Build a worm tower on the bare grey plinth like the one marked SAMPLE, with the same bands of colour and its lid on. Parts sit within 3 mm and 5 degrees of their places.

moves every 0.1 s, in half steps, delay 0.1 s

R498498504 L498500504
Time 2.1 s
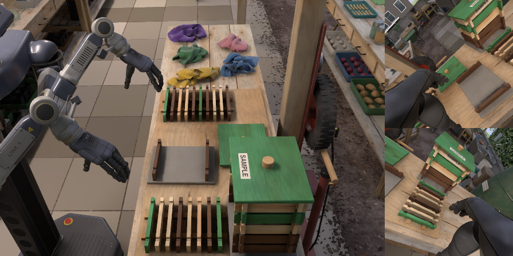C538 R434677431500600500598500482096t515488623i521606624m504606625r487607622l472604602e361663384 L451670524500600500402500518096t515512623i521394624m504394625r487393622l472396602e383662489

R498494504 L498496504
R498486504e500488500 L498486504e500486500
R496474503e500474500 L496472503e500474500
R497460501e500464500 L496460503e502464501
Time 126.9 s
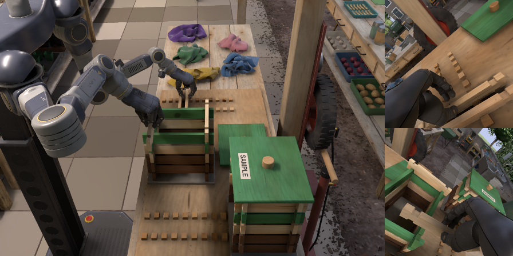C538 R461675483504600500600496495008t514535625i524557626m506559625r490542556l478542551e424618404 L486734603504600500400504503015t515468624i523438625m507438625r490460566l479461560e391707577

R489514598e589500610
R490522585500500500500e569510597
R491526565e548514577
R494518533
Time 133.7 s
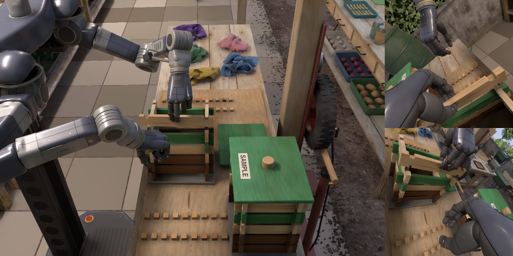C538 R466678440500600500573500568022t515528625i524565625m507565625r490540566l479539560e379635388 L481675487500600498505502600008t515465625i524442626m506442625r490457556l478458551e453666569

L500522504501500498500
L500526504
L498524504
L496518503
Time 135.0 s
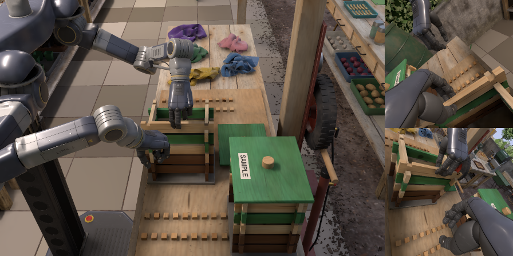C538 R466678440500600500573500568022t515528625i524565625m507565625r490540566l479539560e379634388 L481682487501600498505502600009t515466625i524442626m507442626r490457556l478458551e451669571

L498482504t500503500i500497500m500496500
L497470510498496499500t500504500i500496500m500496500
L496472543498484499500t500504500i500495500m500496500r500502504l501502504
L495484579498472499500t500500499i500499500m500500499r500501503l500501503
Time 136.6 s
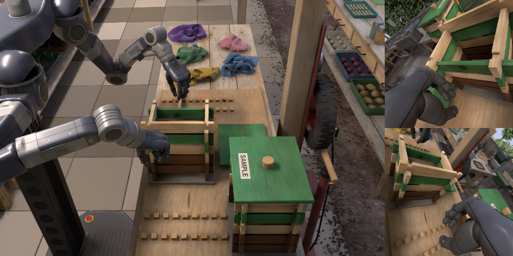C538 R466678440500600500573500568022t515528625i524565625m507565625r490540566l479539560e379635388 L480696549504600497430505571016t515468625i524438626m507438625r490460566l479461559e411697596

L495552588503462499500
L495552588500464500500
L496552586500464500500
L497556584500464500500
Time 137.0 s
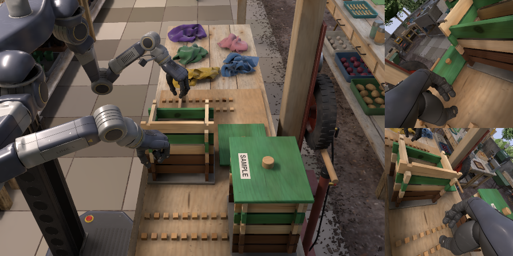C538 R466678440500600500573500568022t515528625i524565625m507565625r490540566l479539560e379635388 L479707569505600498413505548016t515468625i524438626m507438625r490460566l479461559e395704589

L497556584500464500500
L497558584500464500500
L495560583501462498500
L495560579501464498500
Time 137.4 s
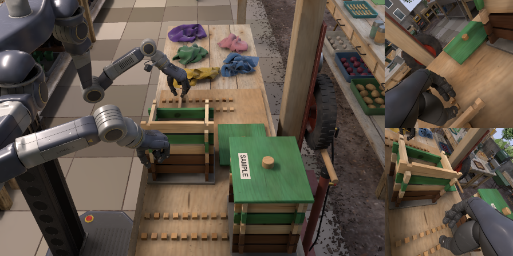C538 R466678440500600500573500568022t515528625i524565625m507565625r490540566l479539560e379635388 L479720587505600499403505522016t515468625i524438626m507438625r490460566l479461559e387706579

L496556568501476498500
L498550555500490500500
L498530530500496500500
L496508512
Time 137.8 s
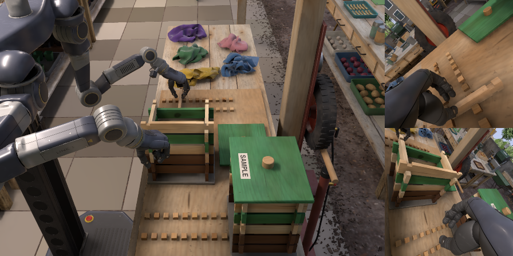C538 R466678440500600500573500568022t515528625i524565625m507565625r490540566l479539560e379635388 L479733602505600500400505504016t515468625i524438626m507438625r490460566l479461559e384707574

L497500501
hold
hold
hold
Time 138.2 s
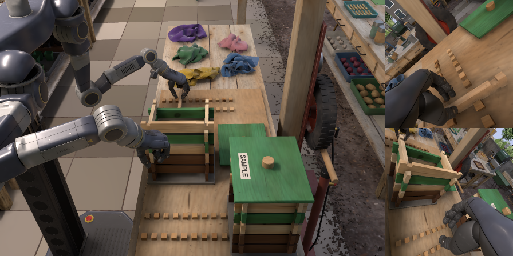C538 R466678440500600500573500568022t515528625i524565625m507565625r490540566l479539560e379635388 L478734604505600500400505503016t515468625i524438626m507438625r490460566l479461559e384707574

hold
hold
L498500499
hold
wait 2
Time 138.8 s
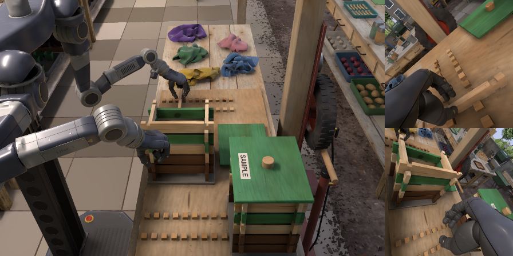C538 R466678440500600500573500568022t515528625i524565625m507565625r490540566l479539560e379635388 L479734603505600500400505503016t515468625i524438626m507438625r490460566l479461559e384707574

L497512501
L497526501500502500500
L497526501
L497520501t500495500i500506500m500504501
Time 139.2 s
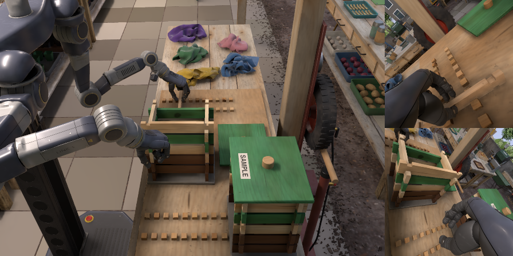C538 R466678440500600500573500568022t515528625i524565625m507565625r490540566l479539560e379635388 L478738603505600500400505504016t515468625i524438626m507438625r490460566l479461559e384707573

L498512504t500494500
Lt500494500i500507500m500505500
Lt500498499i499503499m500502499
L497496501t501493498i499505498m500503498r500500499
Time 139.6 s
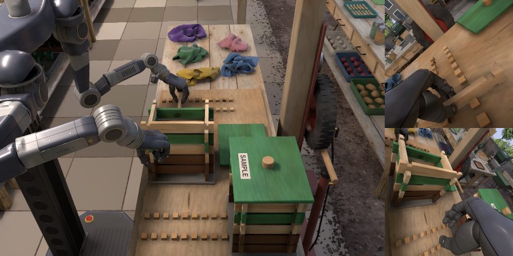C538 R466678440500600500573500568022t515528625i524565625m507565625r490540566l479539560e379635388 L478740603505600500400505504009t515466625i524442627m507442626r490460566l479461559e384707572

L497476496500506500500t501489496i499506497m499505497r500500497l500500497
L499454488500512500500m499504498
L500442473500522500500r500500497
L501440460500532500500r500500497l501499498e512494542
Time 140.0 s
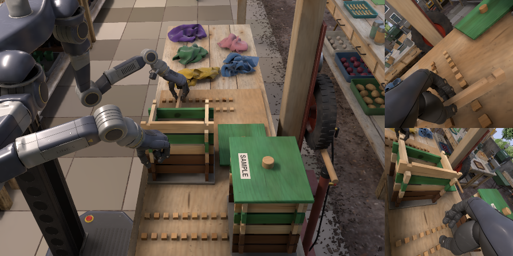C538 R466678440500600500573500568022t515528625i524565625m507565625r490540566l479539560e379635388 L479733601505600500401505510008t514465625i524443626m506442625r490460563l479460556e384707574

L502440454500536500500r500500497l501499498
L500442453500536500500
L502442449500536500500r500500497l500500498
L502444449499534502500
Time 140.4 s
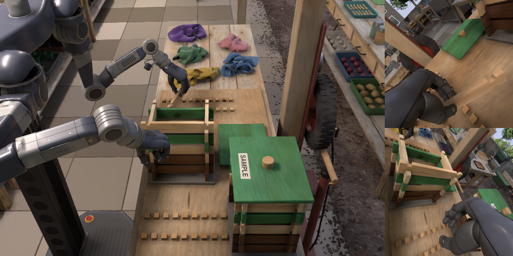C538 R466678440500600500573500568022t515528625i524565625m507565625r490540566l479539560e379635388 L479720591505600499407505537008t514465625i524443625m506442625r490460560l479460554e387706583

L503446447499534502500t502490497r500499497l500500498
L501446446498536499500
L501446446498536499500
L502446445500534500500r499499499l500499499
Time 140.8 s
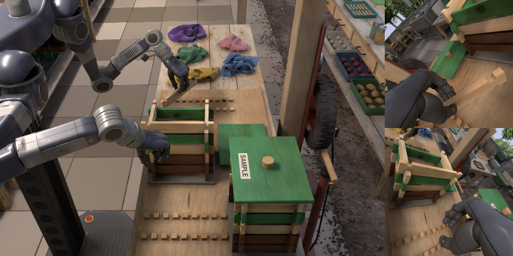C538 R466678440500600500573500568022t515528625i524565625m507565625r490540566l479539560e379635388 L480708578504600498421505561008t515465625i524443626m506442625r490459557l479460552e395702593

L502448445499534502500
L502448445499534502500
L503450443500534500500r500498499
L503450443498536499500e560462524
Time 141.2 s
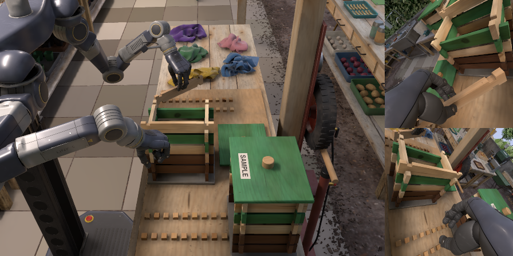C538 R466678440500600500573500568022t515528625i524565625m507565625r490540566l479539560e379635388 L481697566503600498439504579008t515465625i524443626m506442625r490459556l478459551e407696601

L501452442498536499500e562458519
L502454440500534500500
L503456438500534500500
L501456437500534500500
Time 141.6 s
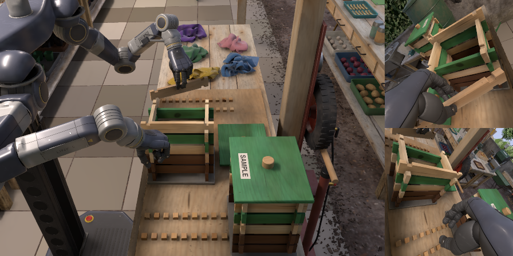C538 R466678440500600500573500568022t515528625i524565625m507565625r490540566l479539560e379635388 L481686552502600497463503593008t515465625i524443626m506442625r490457556l478459551e421687605

L502460436500534500500
L503464434500536500500
L501468433499536502500
L502474431497532501500
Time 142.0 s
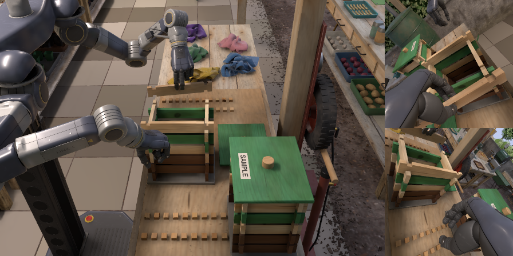C538 R466678440500600500573500568022t515528625i524565625m507565625r490540566l479539560e379635388 L482678537500600497490503599008t515465625i524443626m506442625r490457556l478459551e435678601

L502484431498522499500
L501492437500514500500
L499496463
hold
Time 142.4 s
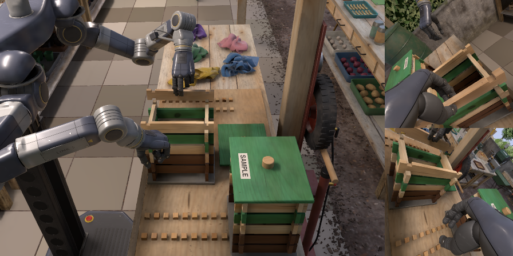C538 R466678440500600500573500568022t515528625i524565625m507565625r490540566l479539560e379635388 L483675522499600497506503600008t515465625i524443626m506442625r490457556l478459551e444671593

hold
L497500505
hold
hold
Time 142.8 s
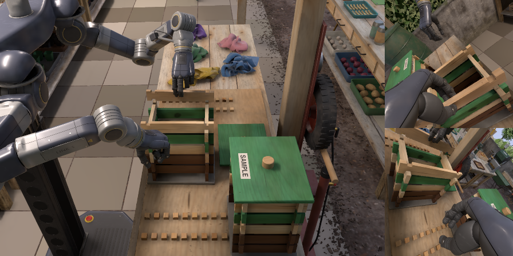C538 R466678440500600500573500568022t515528625i524565625m507565625r490540566l479539560e379635388 L483675522499600497505503600008t515465625i524443626m506442625r490457556l478459551e445671592

L497504501501496498500
L496512500504494497500e494504508
L495516502
L496518503
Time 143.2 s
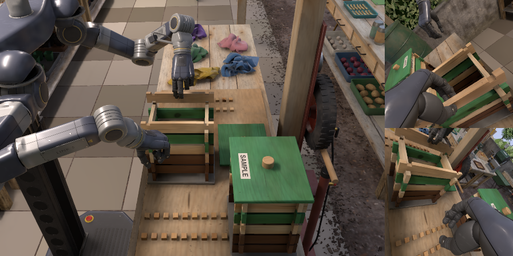C538 R466678440500600500573500568022t515528625i524565625m507565625r490540566l479539560e379635388 L483676522500600498503502600008t515465625i524443626m506442625r490457556l478459551e444672592

L498520504
L498518504
L499514502
L499510502
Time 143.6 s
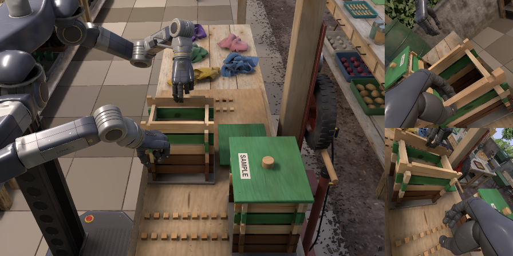C538 R466678440500600500573500568022t515528625i524565625m507565625r490540566l479539560e379635388 L483681522500600499503501600008t515465625i524443626m506442625r490457556l478459551e442674593

L497506501
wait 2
Lt501495498i499503499m500502499
L498498504t501500500i500500501m500501500
Lt500501500i500498500m500498500
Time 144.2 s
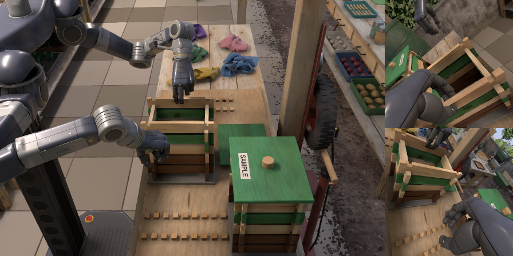C538 R466678440500600500573500568022t515528625i524565625m507565625r490540566l479539560e379635388 L483682522500600499503501600008t514466624i524443625m506442625r490457556l478459551e442675593

L496496503t500502500i500497500m500497500
L497482501500498500500t500503500i500496499m500496500
L504464502500496500500t500505500i500494500m500495500r500501502l500501502
L522454505499484502500t500503500r500503503l500501504
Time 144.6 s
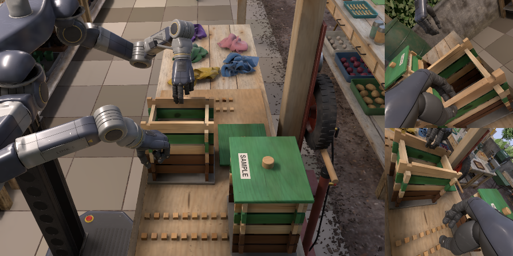C538 R466678440500600500573500568022t515528625i524565625m507565625r490540566l479539560e379635388 L483681522500600499502501600014t514468625i524440626m506439625r490457556l478459551e442674593

L543452509498470504500t500502500m500497500r500502506l500501503
L557456512497464505500t501509500i499490500m500490500r500501503l501501505
L566468512497462505500t501512500i499489500m500488500r500500502
L570480512498462504500m500491500r500500502l501501504e517470498
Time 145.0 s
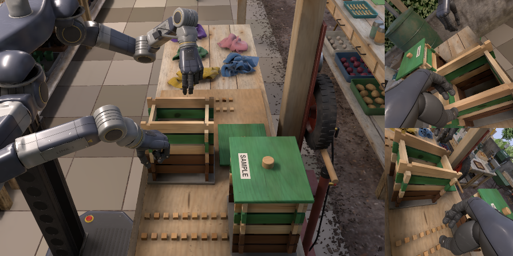C538 R466678440500600500573500568022t515528625i524565625m507565625r490540566l479539560e379635388 L492671523498600498483502599026t515473625i524433626m506433625r490460561l478460556e447667592

L572492513498464504500l500500502e514472498
L571506515498464504500r500500502
L570520514496464503500r500500502l500500501
L564532511496464503500r500500502
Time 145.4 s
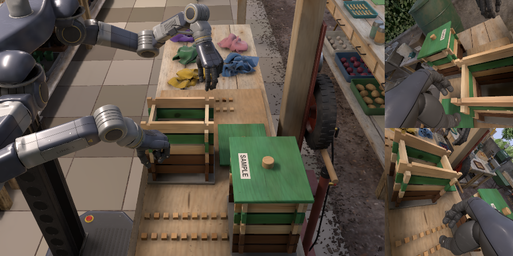C538 R466678440500600500573500568022t515528625i524565625m507565625r490540566l479539560e379635388 L508669526495600495456502590044t515483625i523424626m506424625r490460563l478461559e450661591

L560542511497464505500r500500502
L554550510497464505500
L547556509498464504500
L542562511498462504500
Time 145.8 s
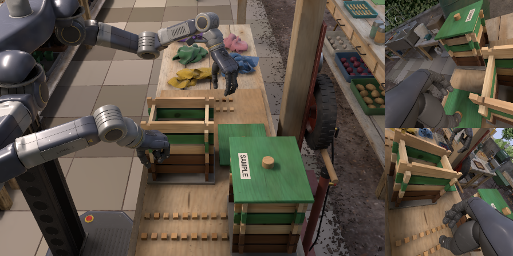C538 R466678440500600500573500568022t515528625i524565625m507565625r490540566l479539560e379635388 L522678528492599491433502574045t515483625i523424626m506424625r490460566l478461560e451662588

L538564509498462504500
L533566506498464504500
L530568507498464504500e494516490
L528568508498464504500
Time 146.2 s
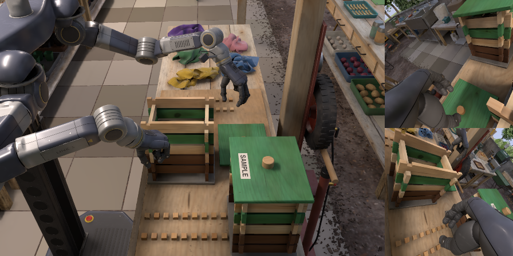C538 R466678440500600500573500568022t515528625i524565625m507565625r490540566l479539560e379635388 L532692529491599487414499552045t515483625i523424626m506424625r490460566l478461560e450667585

L526570507498464504500
L522570505498464504500
L520572506497462505500
L517572507498462504500
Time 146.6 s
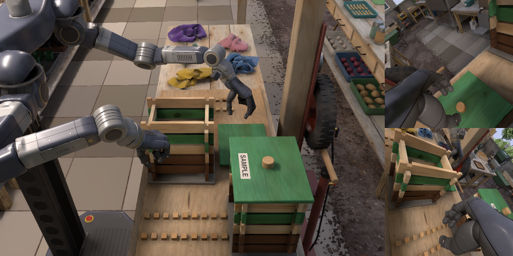C538 R466678440500600500573500568022t515528625i524565625m507565625r490540566l479539560e379635388 L538708530492598483404496526045t515483625i523424626m506424625r490460566l478461560e448671581

L515572506498466504500
L515570506498474504500
L513564505499482502500
L505538503
